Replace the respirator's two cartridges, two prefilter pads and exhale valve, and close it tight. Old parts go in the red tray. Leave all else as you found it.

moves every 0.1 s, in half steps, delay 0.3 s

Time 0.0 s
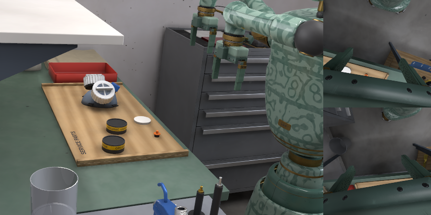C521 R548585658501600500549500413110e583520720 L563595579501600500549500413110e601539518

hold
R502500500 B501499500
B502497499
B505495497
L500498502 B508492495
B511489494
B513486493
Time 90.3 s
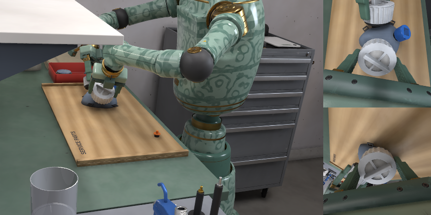C521 R451620624524582448544539581078e461577722 L462622600478582553597523505078e531566526

R502502498526590444500 L500500502476588555500
R502502498525586447500 L500500502476586555500
R502502498520576454500 L500500502479576549500
R502502498517560462500 L500500502483562540500
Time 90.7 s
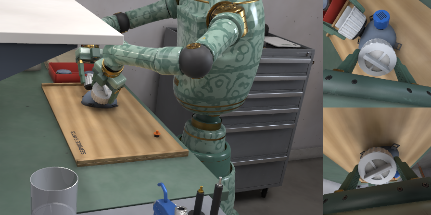C521 R451620624524582447593497537078e463581721 L462622600478582553562554443078e530564526

R502502498510536478500 L500502502488536525500
L503502506496518511500
hold
R496502501503508493500
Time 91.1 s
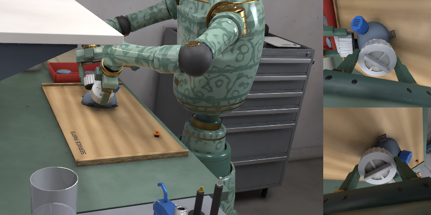C521 R452620624523582447594468490078e464584721 L462621599478582553510556418079e530563526

hold
hold
R496502501503506493516
hold
hold
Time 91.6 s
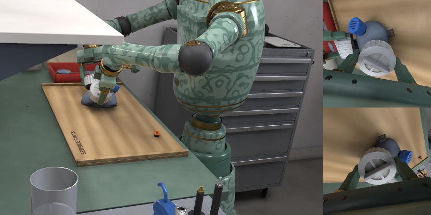C521 R452620624522582447594467488078e464584721 L461621599477582553507555417078e530563526

hold
hold
hold
R498496502
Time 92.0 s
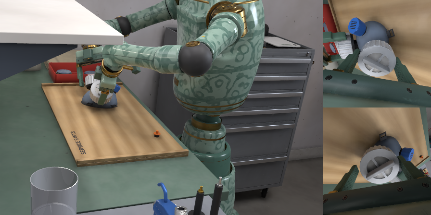C521 R451621624523582448593465486094e464584720 L462622600477581554505556417078e530563526

R493476516
R487452531
R485438539
R487440537499494504500
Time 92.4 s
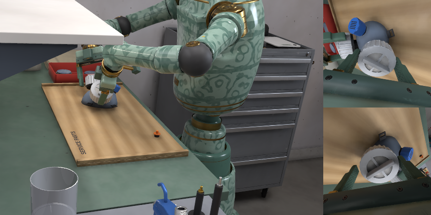C521 R451619625523582448592464485094e464583721 L462622600477581554505556417078e530563526

R498458521493462530500
R513478502490428555500
R521486490488410567500
R521488490488408569460
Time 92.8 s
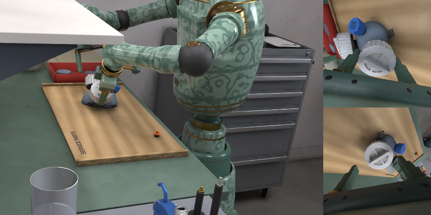C521 R448608632522583448596472496094e461576727 L462622600477581554505556417078e530563526

R521490490490404569460
R521492490496404566467
R523494490500400565500
R524496489504400564500
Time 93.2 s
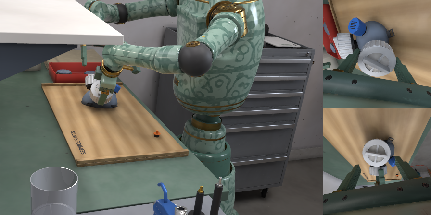C521 R452606630512587453579521558054e459569726 L462622600477581554505556417078e530563526

R524498489505400562500
R523498490505400562500
R523498490505398562500
R523498490507400562500
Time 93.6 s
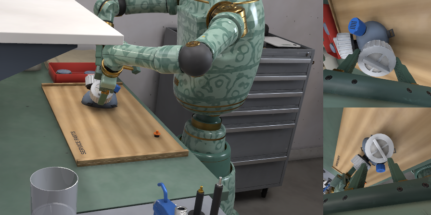C521 R457605627500592460495540592049e456560722 L462622600477581554505556417078e530563526

R524498489513400559500
R524498489520400553500
R524498489526400552500
R524498489528398552500
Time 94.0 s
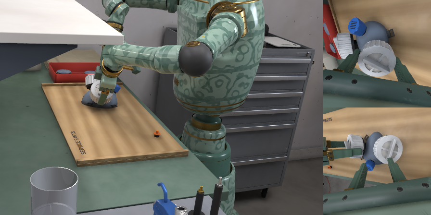C521 R462605625490592462429520567049e455550717 L462622600477581554505556417078e530563526

R523500490530398551500
R521502490530398551500
R521504490532398551500e520434443
R521504490533398549500e526432442
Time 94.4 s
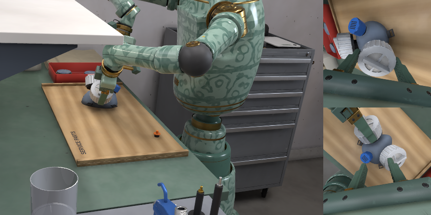C521 R466605623480593469402479501049e455537707 L462622600477581554505556417078e530563526

R521508492539400544500
R519512494546402540500
R517516495550402542500
R517518493550402542500
